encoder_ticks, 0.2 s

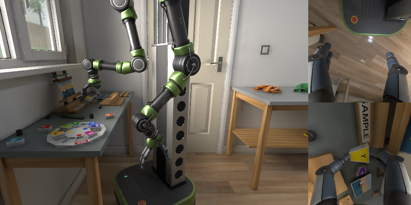R joints 37 -21 117 -4 -111 -6, 300 -392 808, 35 -25 -90, 78 -45 43, 42, tips 0 -30 145, 12 29 147, -12 29 146. L joints -3 -27 77 0 -90 0, 111 219 579, 0 0 -100, -100 5 0, 126, tips 0 75 145, 12 -74 147, -12 -74 147. Torso joints 661. Base. Camera 477 864 1089, -47 -84 -26, -87 49 -1
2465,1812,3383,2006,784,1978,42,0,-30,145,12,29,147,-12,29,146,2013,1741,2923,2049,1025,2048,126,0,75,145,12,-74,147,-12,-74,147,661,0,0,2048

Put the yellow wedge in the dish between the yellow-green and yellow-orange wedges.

2319,1809,3383,2105,790,2123,27,0,-22,143,12,22,145,-12,22,145,2013,1741,2923,2049,1025,2048,126,0,75,145,12,-74,147,-12,-74,147,661,0,0,2048
